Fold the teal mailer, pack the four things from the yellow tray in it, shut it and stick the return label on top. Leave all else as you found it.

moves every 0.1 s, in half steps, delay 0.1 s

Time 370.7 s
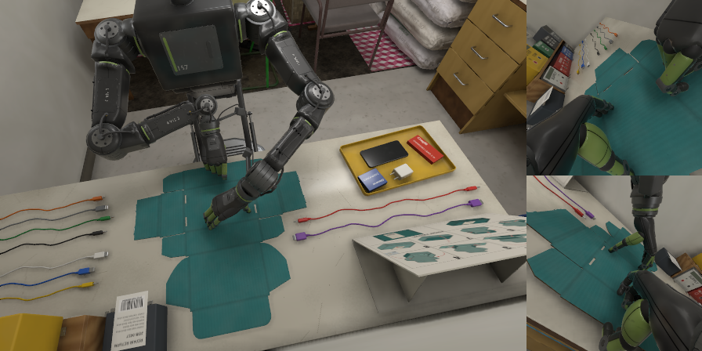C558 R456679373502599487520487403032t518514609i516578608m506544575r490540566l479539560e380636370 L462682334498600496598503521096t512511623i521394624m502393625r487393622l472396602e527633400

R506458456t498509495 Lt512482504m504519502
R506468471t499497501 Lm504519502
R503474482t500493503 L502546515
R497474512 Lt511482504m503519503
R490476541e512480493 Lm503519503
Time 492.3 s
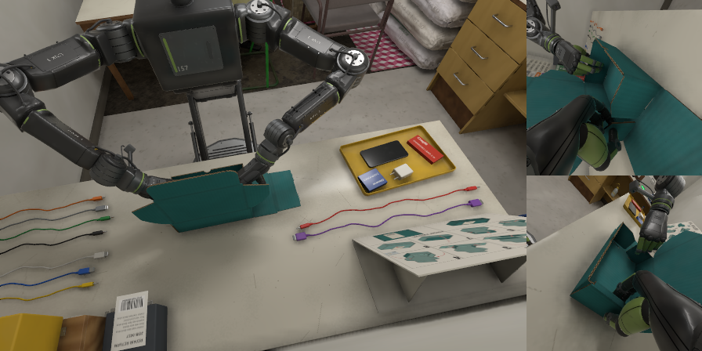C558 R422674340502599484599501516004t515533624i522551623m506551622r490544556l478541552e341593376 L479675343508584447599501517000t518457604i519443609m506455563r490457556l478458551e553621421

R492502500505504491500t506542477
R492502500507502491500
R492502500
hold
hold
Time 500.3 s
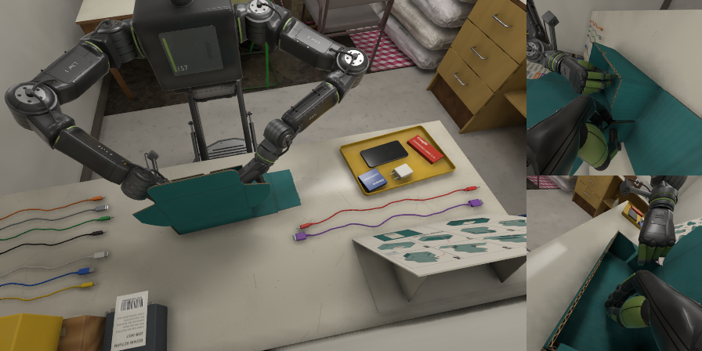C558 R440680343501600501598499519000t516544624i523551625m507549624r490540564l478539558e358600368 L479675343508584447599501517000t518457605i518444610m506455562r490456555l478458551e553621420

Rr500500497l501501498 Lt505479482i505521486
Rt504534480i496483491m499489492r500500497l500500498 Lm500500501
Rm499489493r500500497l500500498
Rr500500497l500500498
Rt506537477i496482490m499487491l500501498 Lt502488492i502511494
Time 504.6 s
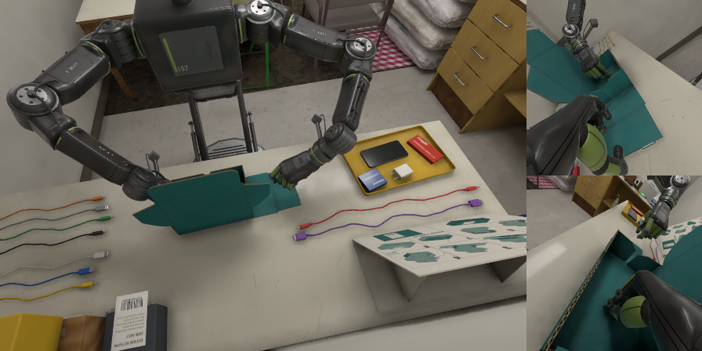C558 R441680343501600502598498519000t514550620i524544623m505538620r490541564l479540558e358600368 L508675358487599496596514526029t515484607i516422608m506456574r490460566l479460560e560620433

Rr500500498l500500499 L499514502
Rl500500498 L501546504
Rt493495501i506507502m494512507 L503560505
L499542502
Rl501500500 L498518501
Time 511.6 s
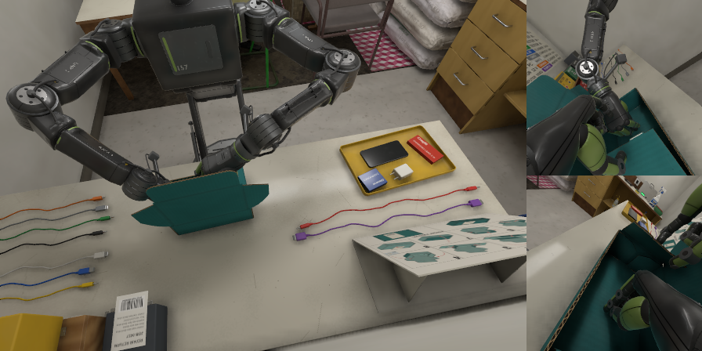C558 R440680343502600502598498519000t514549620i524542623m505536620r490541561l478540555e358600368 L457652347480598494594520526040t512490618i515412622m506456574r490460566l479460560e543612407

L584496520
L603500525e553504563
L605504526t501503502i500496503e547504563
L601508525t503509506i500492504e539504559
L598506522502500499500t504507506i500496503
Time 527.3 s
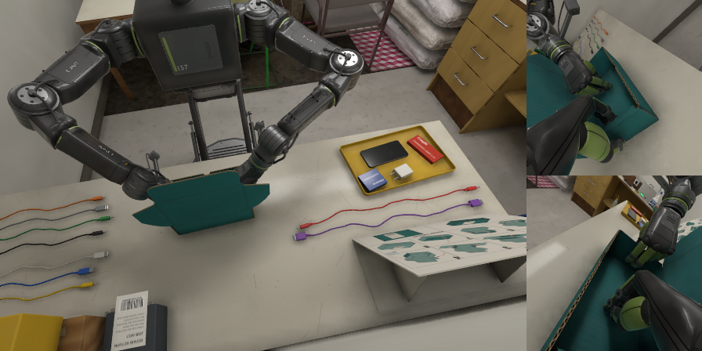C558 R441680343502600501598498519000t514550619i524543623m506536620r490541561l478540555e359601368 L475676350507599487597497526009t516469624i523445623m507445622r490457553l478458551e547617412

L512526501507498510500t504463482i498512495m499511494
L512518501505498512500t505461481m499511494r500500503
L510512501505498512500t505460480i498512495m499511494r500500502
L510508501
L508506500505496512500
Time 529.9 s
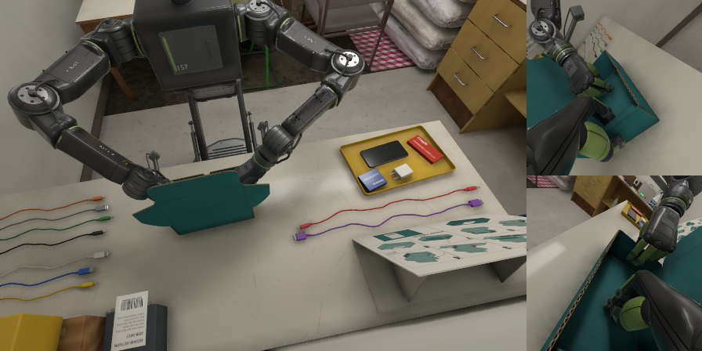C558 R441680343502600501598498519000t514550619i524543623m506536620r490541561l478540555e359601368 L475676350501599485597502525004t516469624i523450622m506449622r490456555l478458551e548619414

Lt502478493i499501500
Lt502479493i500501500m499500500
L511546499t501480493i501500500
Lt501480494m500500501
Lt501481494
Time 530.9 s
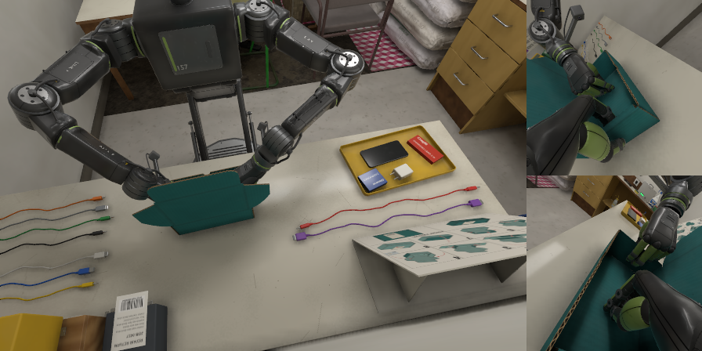C558 R441680343502600501598498519000t514550619i524543623m506536620r490541561l478540555e359601368 L474676350501599485597503525007t516470624i522447623m506447622r490456554l478458551e548619414

hold
Lm500501500
hold
hold
hold
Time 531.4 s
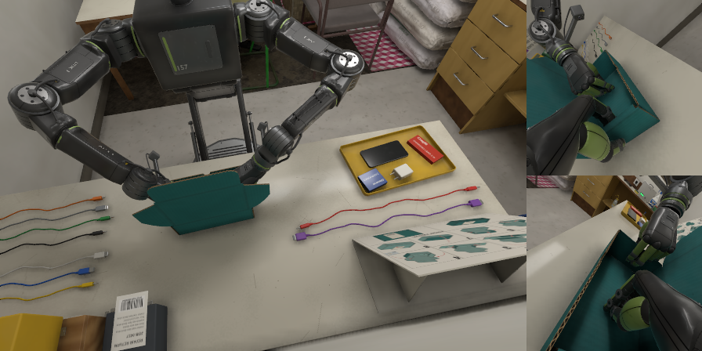C558 R441680343502600501598498519000t514550619i524543623m506536620r490541561l478540555e359601368 L474676350501599485597503525008t515470625i522447623m506447623r490456554l478458551e548619414

hold
hold
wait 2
Lt502474491i500504499m500504498l501500500
Lt503469487i499507497m499506496
Lt503468487m499506497
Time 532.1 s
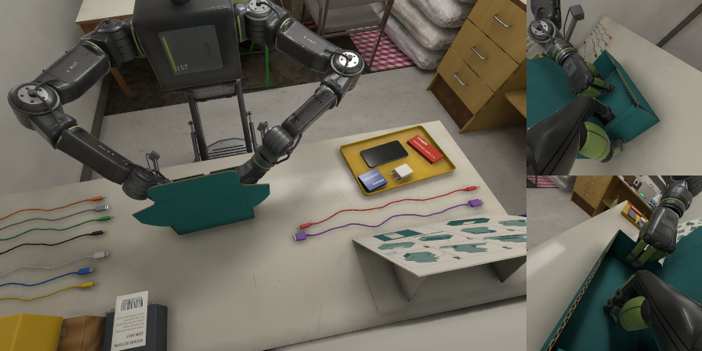C558 R441680343502600501598498519000t514550619i524543623m506536620r490541561l478540555e359601368 L474676350501599485597503525007t515470624i522448623m506448622r490456554l478458551e548619414

L510546501
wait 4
L510548503
hold
hold
L510548503512498503500t503470489i499505498
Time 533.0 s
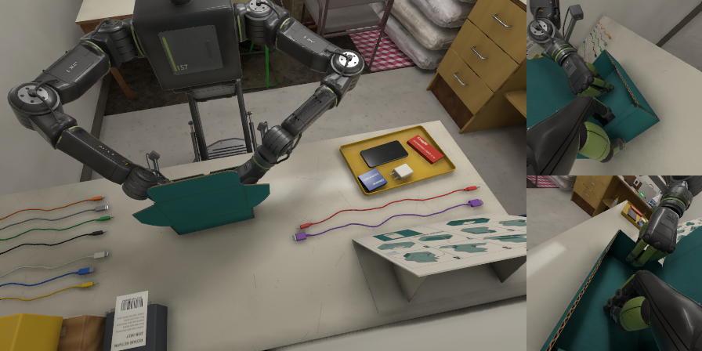C558 R441680343502600501598498519000t514550619i524543623m506536620r490541561l478540555e359601368 L474676350502599485597502525006t515470624i522449622m505448622r490456554l478458551e548619414

L510548503513496498500t503472489i500504498m500504498
L510550503511496497500t502473490m500503498
L510550503511498499500i500504498
L509548505511498499500t502474491i499503499
Lt502475491m500503499
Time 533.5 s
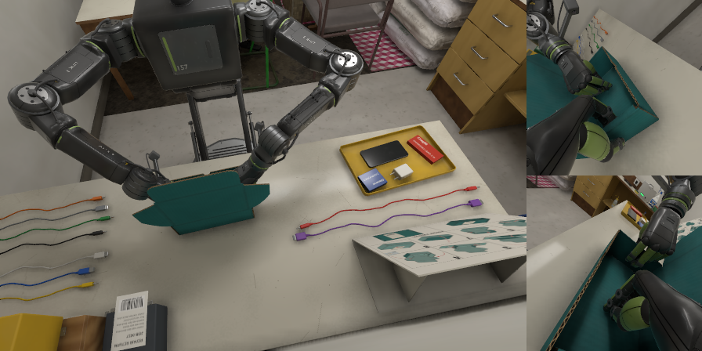C558 R441680343502600501598498519000t514550619i524543623m506536620r490541561l478540555e359601368 L475676350508599487597496526005t515468624i523448623m505448622r490457553l478459551e547618412

L509548505
L509548505510498503500
hold
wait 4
L509550505509498507500t502477492i500503499m500503499
L511552505507498510500t502478493m500502500
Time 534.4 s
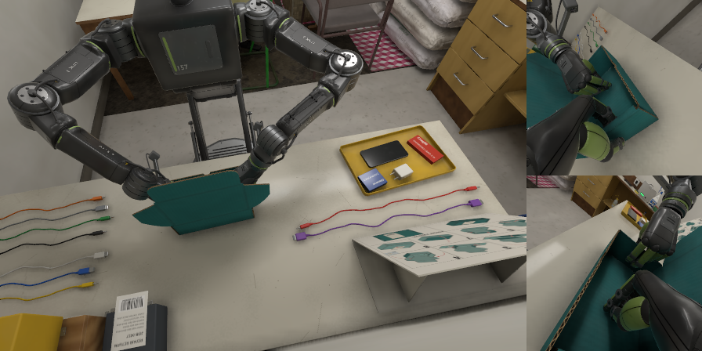C558 R441680343502600501598498519000t514550619i524543623m506536620r490541561l478540555e359601368 L475676350508599487596495526005t515468624i522448623m505447622r490457553l478459551e547618412

L511554505507500510500t502479493i500502499
L510554507508500509500
hold
hold
L510554507510496507500t501479493
Lm500501499
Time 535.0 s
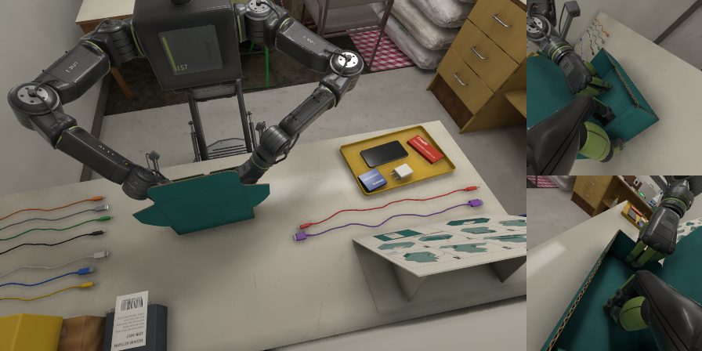C558 R441680343502600501598498519000t514550619i524543623m506536620r490541561l478540555e359601368 L474676350505599486597499525006t516469624i523448623m505448622r490457553l478459551e548619413

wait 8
Li500501500
hold
hold
Lt503469487i498506497m500506497
Lt505459480i497511494m500511494
Lt505458479i498511494
Li499511495
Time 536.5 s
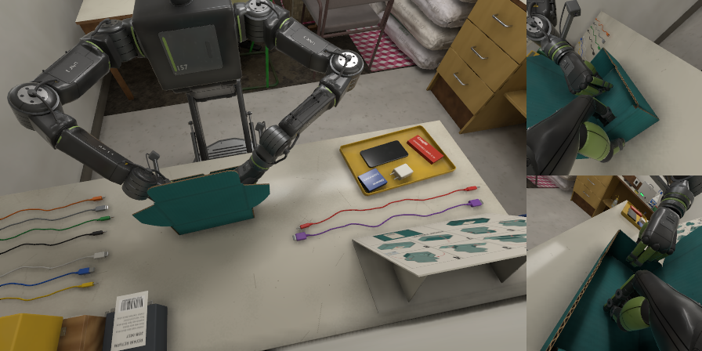C558 R441680343502600501598498519000t514550619i524543623m506536620r490541561l478540555e359601368 L474676350505599486597499525005t516469624i521449622m508449621r490457553l478459551e548618413

L512554508m497509495
hold
L512554508510498507500
hold
hold
L512556508512496503500t504465484i498507496m498507496
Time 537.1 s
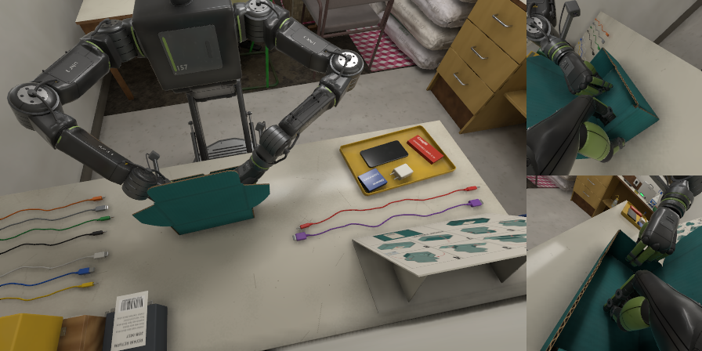C558 R441680343502600501598498519000t514550619i524543623m506536620r490541561l478540555e359601368 L474676350505599485597499525004t516469624i523449622m507449621r490457553l478458551e548619413

L512556508513496499500t503471489i498504498m499504498
L512556508513498499500t502476491i499502499m499502499
L512556508512498501500t501479493i499501500m500501500
Lt501481494i500501500m499500500
Lt501483495i500501500
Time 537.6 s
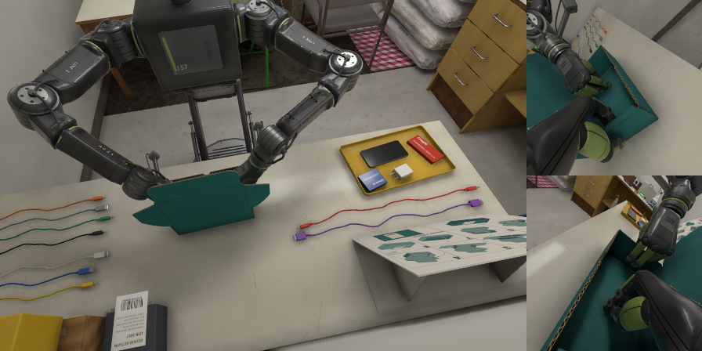C558 R441680343502600501598498519000t514550619i524543623m506536620r490541561l478540555e359601368 L475677350509599487597495526006t516469624i522448623m506447622r490457553l478459551e547618412

Lt501484495i501500500m500500501
L514556508t501485496m500500501
Li500499500m500499500
Lt501486496
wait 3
L512554508t501484496i500501500m500501500
L510556507
L509556507
L507554506
Lt501483495
hold
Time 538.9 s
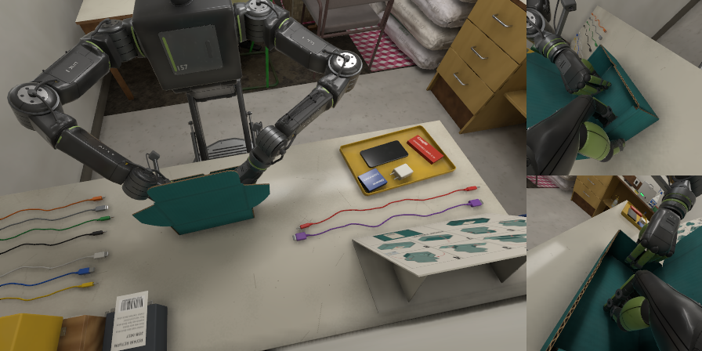C558 R441680343502600501598498519000t514550619i524543623m506536620r490541561l478540555e359601368 L474677350509599487596494526008t515470625i523447623m505447622r490458551l478459551e546618411

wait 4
R502502494500500500500 L502502494500500500500
hold
R502504499m494513508 L497506495i499502499
Li499503499m500503499
hold
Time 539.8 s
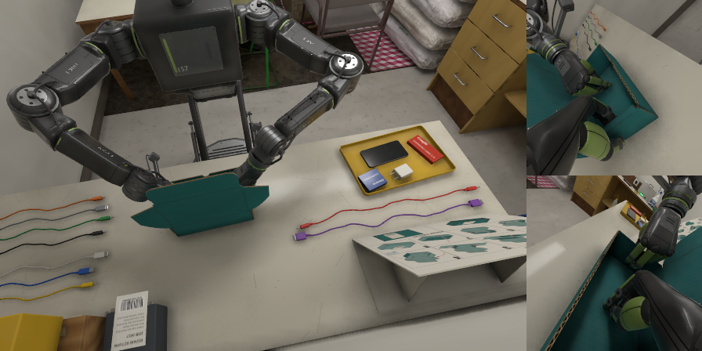C558 R441680342502600501598498519000t515550618i525545624m505536620r490541561l478540555e358600368 L475676349511598485596493526006t516467624i523446623m506446623r490457554l478458551e546617411

Rt494495501
hold
R499512504
R499522504
R497524503
hold
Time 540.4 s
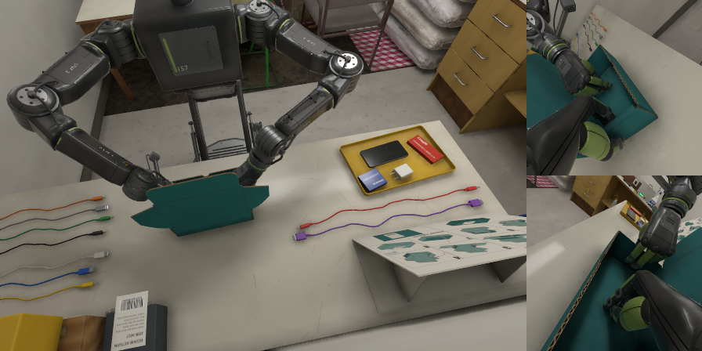C558 R441680342503600501598497518000t515550618i525544624m505536620r490541561l478540555e358601368 L475676349510598485596494526005t516467624i522447623m506447623r490457554l478458551e546617411

hold
L499510502
L499516502
L499522502
R497524503 L499526502
L499532504t501484495i500501500m500501500
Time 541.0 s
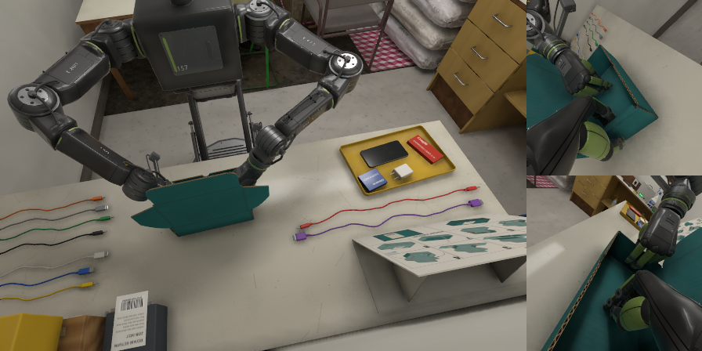C558 R441680342503600500598497518000t515550618i525544624m505536620r490541561l478540555e359601368 L474677349510598485596494526005t515468624i522448623m506447623r490457554l478458551e546618411

L501534504
Rm494513508 L501536504
L501540504
hold
L501540504
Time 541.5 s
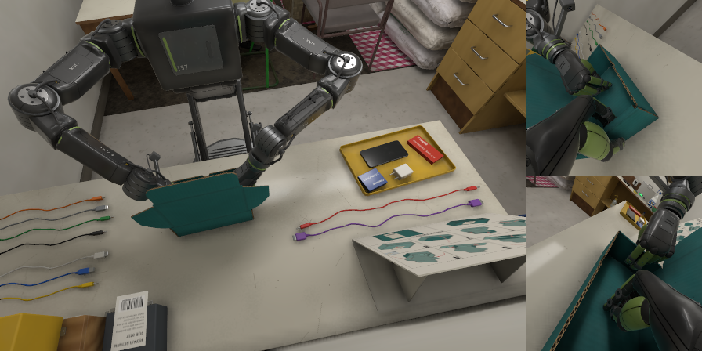C558 R441680342503600500598497518000t515550618i524544624m505536620r490541561l478540555e359601368 L474677349510598484596494526006t516469624i522448623m506448623r490457553l478459551e546618411

hold
L503540505
hold
hold
R497514503 L502524507t500489497r500500502
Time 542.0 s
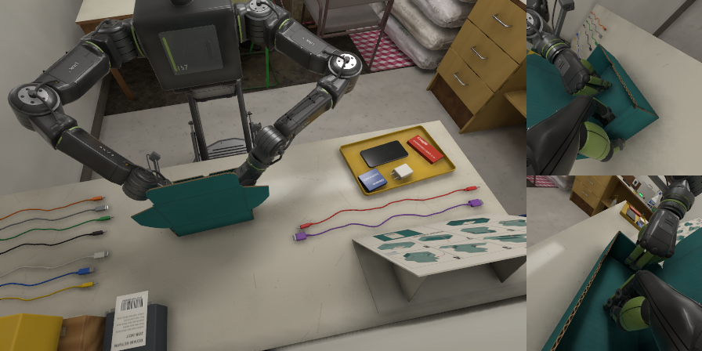C558 R441680342503600500598497518000t515550618i524544624m505536620r490541561l478540555e359601368 L474677348511598484596494526006t516469624i522448623m506448623r490457553l478459551e546618411

R499506504 L502512507t500497500r500500501
L501510504t500502500i500499500m500499500
Lt500504500i500496500m500496500
L503508505t501506500i500491501m500491501r500501502l500500501
Lt500504499i501490501m500490501r500502507l500501504
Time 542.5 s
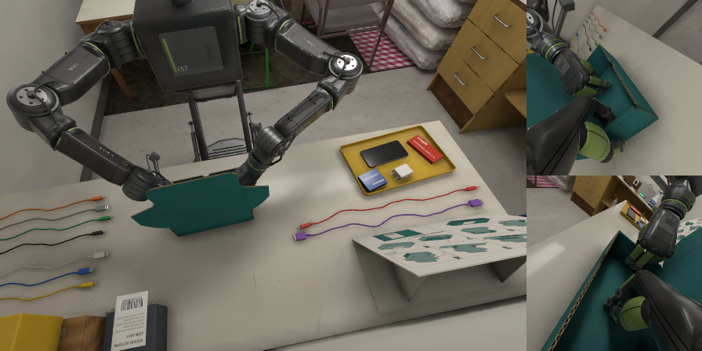C558 R441680342503600501598497518000t515550618i525545624m505536621r490541561l478540555e358600368 L474677349510599486596494526014t515473625i522444624m506444623r490457553l478459551e546618411

L503508505t500501500i501491502m500492502r500503512l500501503
Lt500498500m501495501r500502513l501502506
Lr500501511l501500503
R501506504 Lt500498500i500499500r500500511l501500503
R499498504i505507502 L503512503i500499500m500499501l501500502
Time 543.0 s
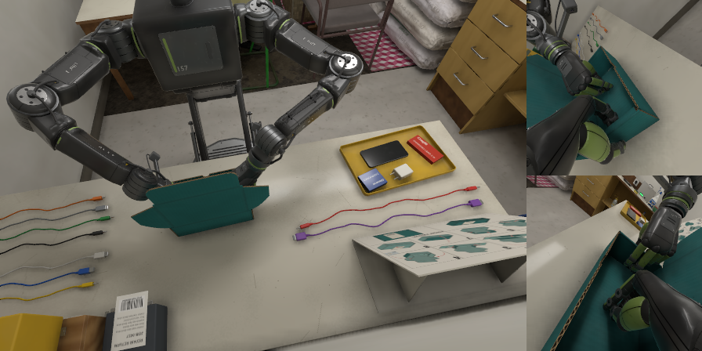C558 R441680342502600500598498519000t515550618i525545624m505536621r490541561l478540555e359600368 L474676349509598485596495526023t515473625i523435626m507435625r490460560l478460557e546618411

R494464500501500504500t494491502i506509503m494514508r500499501l501500501 L505490504r500500511
R488424499500500508500t494486502i505510502m494518508r500499503l501500503 L505464504t500498500i500501500l501501502
R478408496497498510500t493477502i504517503m493525508r500499505l500499504 L501446502i500501500m500501500
R464418496497498512500t494478502i501515503m495520505l500499504 L499440504502500501500r500500499
R447440495497500512500t499488501i500512502m499513502l500500502 L502452507508500500500
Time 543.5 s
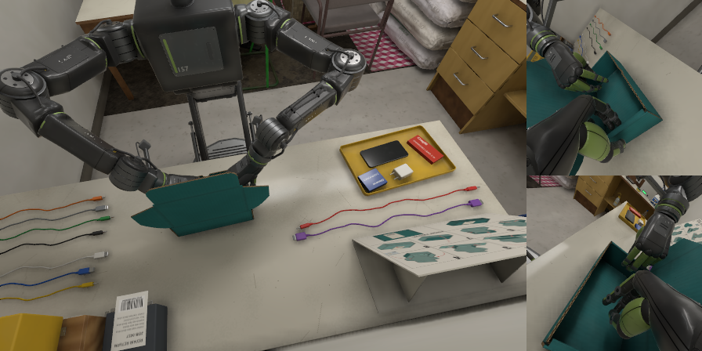C558 R436663341495600499598505519013t509531620i530560628m499559629r490540565l478539559e356588371 L475666349509599487596494526021t516471625i523435625m506435626r490460570l479461559e547614412

R436462492499500512500t502496501i499508500m502506499r500500501 L507468510515500498500
R421480486499500512500t503500502i498505500m503502498 L515480515522498496500r500500498e493480490
R417488485499500510500i499506500m503500498 L517488519526496497500r500500498
R446492493t502501501i499506499m502500498 L511492513519498499500r500500498
R482496499t502501501i499505499
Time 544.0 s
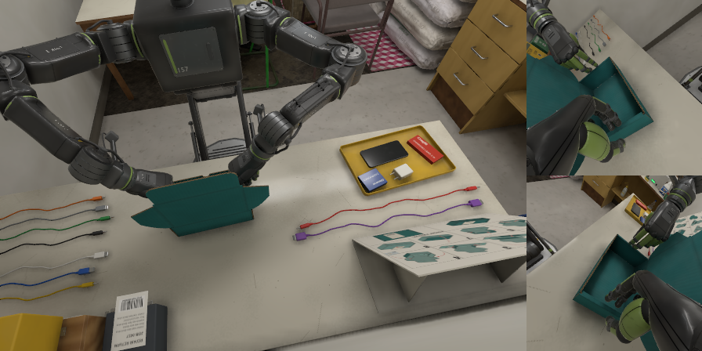C558 R417657338487599498597513519022t512528622i527566629m502564627r490540566l478539559e346584377 L478661353511599505596488526020t515471625i523436625m506435626r490460567l479461559e546610410

Rm501500499 L501498502
Ri499498498m502500499
Rt501500501i499497498
Rt501500501m502500500
L499498504
